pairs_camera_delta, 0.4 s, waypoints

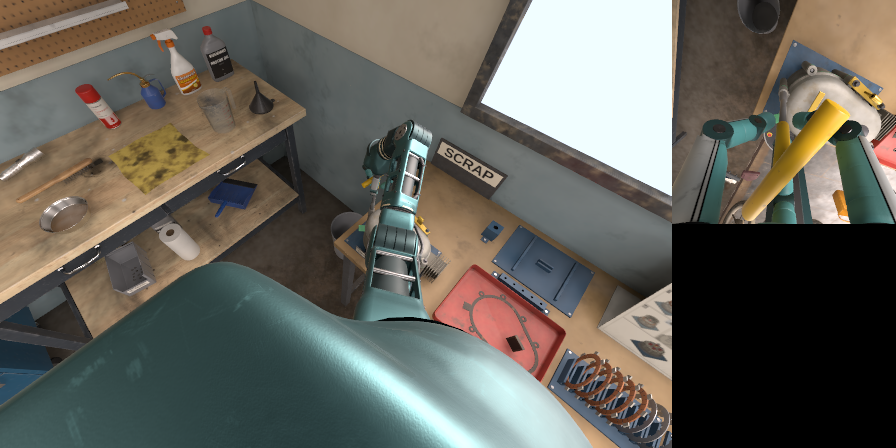R 124 -116 832, 0 51 86, 64 66 -40, 22, tips 0 -20 153, 17 10 153, -17 10 153. Base. Camera 889, 0 -52 -86

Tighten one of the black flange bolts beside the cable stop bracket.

position x=+0 y=+0 z=+2 rotation rx=+0.2 ry=+0.0 rz=+0.0 grip=-22 thumb thumb_x=+0 thumb_y=+15 thumb_z=-7 index index_x=-19 index_y=-11 index_z=-10 middle middle_x=+19 middle_y=-11 middle_z=-10 | base forward=+0 left=+0 turn_left=+0.0
